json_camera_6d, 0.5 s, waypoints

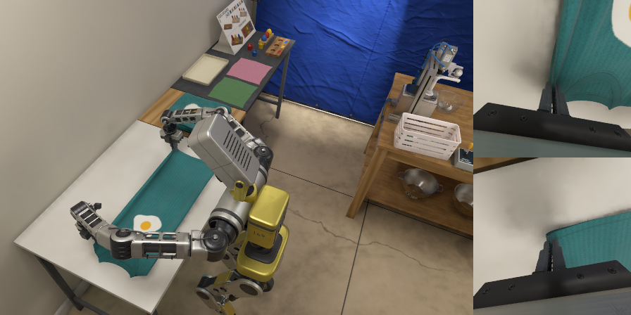R -330 -48 1868, 4 71 70, 91 26 -32, 4. L -582 352 1479, 5 71 70, 91 26 -33, 4. Base. Camera 1385, 4 -68 -73
{"right": {"position": [-0.330, -0.048, 1.868], "rotation": [0.411, -0.653, 0.636, 0.910, 0.260, -0.322], "gripper": 0.004}, "left": {"position": [-0.582, 0.352, 1.479], "rotation": [0.413, -0.653, 0.635, 0.910, 0.258, -0.326], "gripper": 0.004}, "base": [0.000, 0.000, 0.000]}

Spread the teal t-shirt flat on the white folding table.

{"right": {"position": [-0.360, -0.050, 1.886], "rotation": [0.411, -0.655, 0.634, 0.912, 0.301, -0.280], "gripper": 0.005}, "left": {"position": [-0.612, 0.350, 1.496], "rotation": [0.413, -0.657, 0.631, 0.911, 0.298, -0.286], "gripper": 0.000}, "base": [0.000, 0.000, 0.000]}
